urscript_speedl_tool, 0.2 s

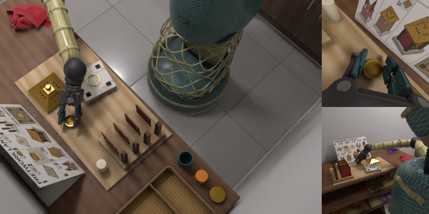R -297 1456 529, -17 75 -64, -97 0 25, 50. Camera 1506, 5 92 38, 100 -6 0

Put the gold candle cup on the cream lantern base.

speedl(in_tool([0.014, -0.014, -0.152, 0.00, 0.00, 0.00]), a=5)
rq_move(166)
